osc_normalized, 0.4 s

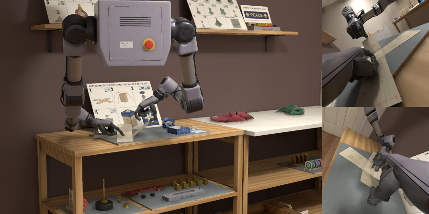R 456 -146 86, 2 8 -100, 16 98 9, 30, tips 15 15 108, 24 77 110, 5 43 75, -11 40 66, -27 38 59. L 491 25 -8, -4 -40 -91, 8 91 -40, 0, tips 33 -78 93, 26 -110 121, 5 -40 64, -11 -38 59, -27 -36 55. Base. Camera -1880 329 443, 97 -23 -12, -23 -97 0

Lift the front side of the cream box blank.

[-0.011, -0.075, -0.088, 0.000, 0.000, 0.000, 0.41, 0.002, 0.006, -0.002, 0.000, 0.000, 0.000, 0.000, 0.000, 0.000, 0.000, 0.000, 0.000, 0.000, 0.000, 0.000, 0.000, 0.000, 0.000, 0.000, 0.000, 0.000, 1.00, 0.000, -0.011, -0.003, 0.000, -0.008, -0.006, 0.000, 0.000, 0.000, 0.000, 0.000, 0.000, 0.000, 0.000, 0.000, 0.000, 0.000, 0.000]
